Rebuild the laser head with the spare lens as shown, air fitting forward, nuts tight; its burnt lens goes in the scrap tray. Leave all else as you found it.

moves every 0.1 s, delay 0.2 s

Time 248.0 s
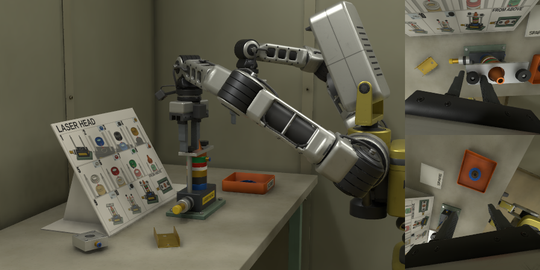C508 R532555688500600500598500522069e599513713 L490567633500600500542500591036e521523569

L500500500500445500500
L500499500501445500500
L500500500500445500500e508491502
L500500500500445500500e505494502
L500500500500446500500
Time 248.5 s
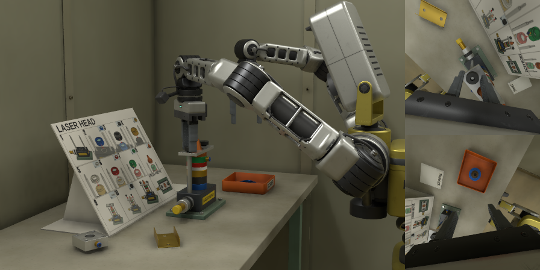C508 R532555688500600500598500522069e599513713 L490567633500600500453500588036e524519569

L499500499500449500500
L500500500500468500500
L500500500500488501500
L500500500
hold
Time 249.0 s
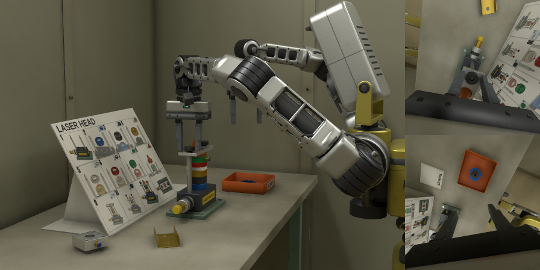C508 R532555688500600500598500522069e599513713 L490567633500600500402500518036e526517570

L500500500500501499463
hold
L499500500500504500500
L500500500500523500500
L500500500500543500500e495507498
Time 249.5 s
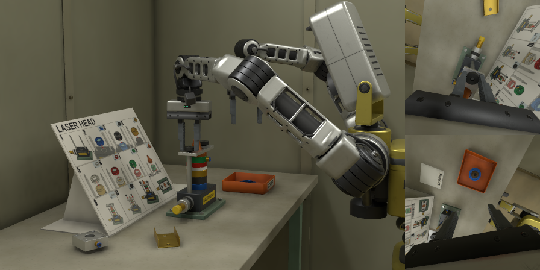C508 R532555688500600500598500522069e599513713 L491567633500600500402500519026e526517570

L500500500500553499500
L500500500500555499500e493508498
L500500500500555500500
L500500500500555500500
L500500500500555500500e495508499
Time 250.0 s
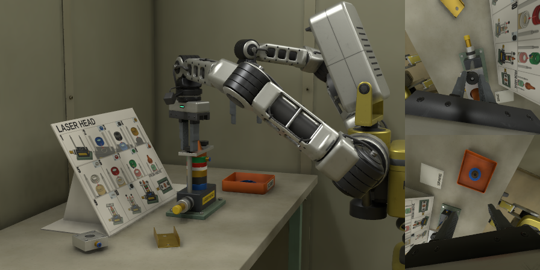C508 R532555688500600500598500522069e599513713 L490567633500600500448500586026e522521569

L500500500500555500500
L500500499500555500500
L500500499500555500500e495506499
L500500499500555500500
L500500499500555500500
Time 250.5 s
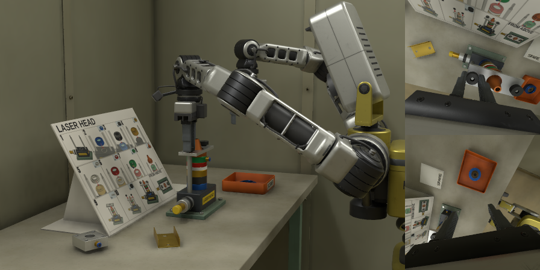C508 R532556688500600500598500522069e599513713 L490567633500600500537500593026e520525568

L500500499499555500500e496506500
L500500499500555500500
L500500499500555500500
L499500499500555500500e498505500
L499500499500555500500
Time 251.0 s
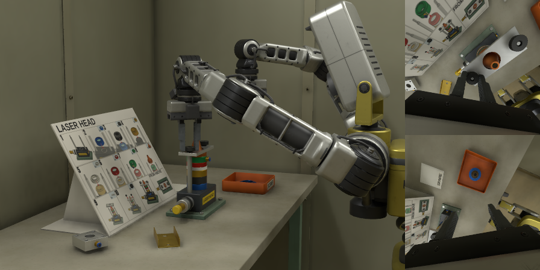C508 R532555688500600500598500522069e599513713 L491567633500600500599500516026e517529568

L499500499500554501500
L499500499500554501500e497505500
L499500499500555501500
L499500499500555501500
L498500499500555501500e498504500
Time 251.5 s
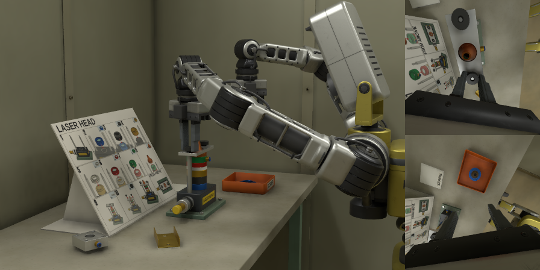C508 R532555688500600500598500522069e599513713 L491567633500600500565500424026e515532568

L498501499500556500500
L500501500500553500500e500501500
L501500500500534500500
L501500499
L500500499500504500500
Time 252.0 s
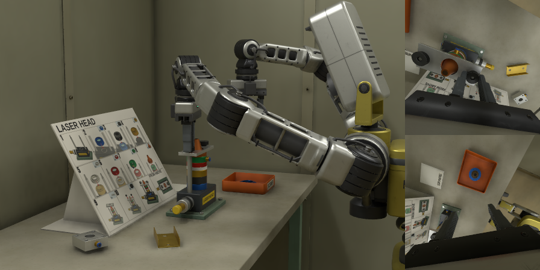C508 R532556688500600500598500522069e599513713 L490567633500600500472500404026e514535569

hold
hold
L500500499500512500500
L500500499500523500500
L501500499500527500500e499501500
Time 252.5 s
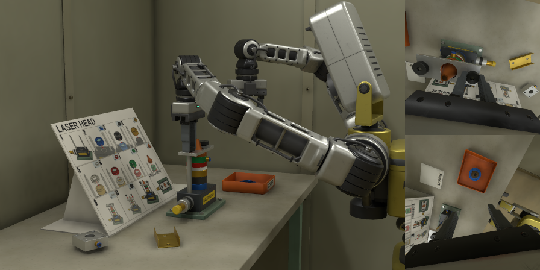C508 R532555688500600500598500522069e599513713 L490567633500600501456501410026e514535569

L501500499500526500500
L500500499500517500500
hold
hold
L500501499499500500516
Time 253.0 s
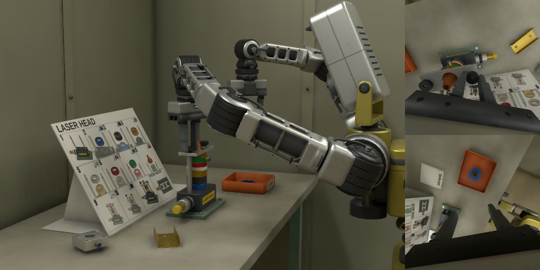C508 R532555688500600500598500522069e599513713 L491567633501600501429501430026e514536569

hold
hold
hold
hold
L500499501
L500498501
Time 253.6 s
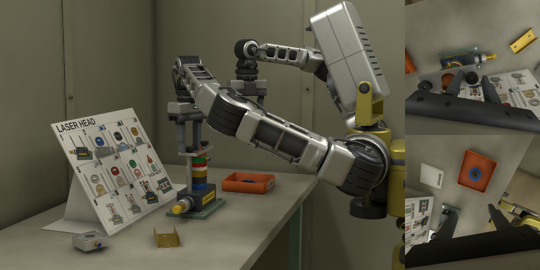C508 R532555688500600500598500522069e599513713 L491567633501600500429500430042e514536569

L500495500
L500492500501500500503
L500486500
L501482498500500500519
L502483495499499500500e506490499
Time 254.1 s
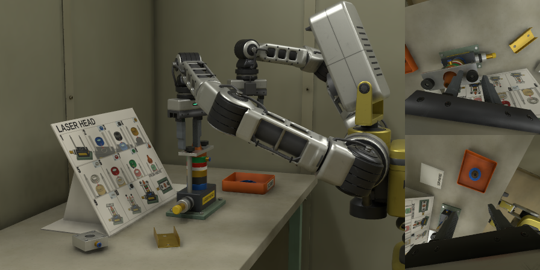C508 R532555688500600500598500522069e599513713 L490563633501600501429501430045e515534570

L504488490500496500509e505487491
L507492479500492500500e505485475
L512495468500488500500e504488462
L515497460500485500500e507489454
L516497457500483500500e511489452
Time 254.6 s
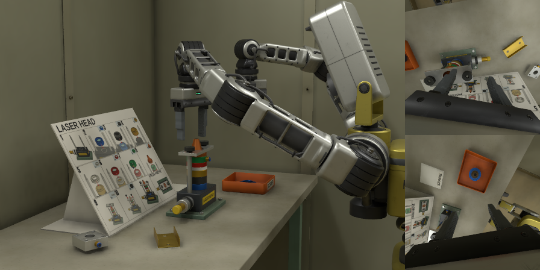C508 R532555688500600500598500522069e599513713 L493557626500600500435500424070e517529565

L517496457500483500500e512493454
L516496459500484499500e510499459
L511498469500488499500e508501471
L507499480499492500500
L504499491
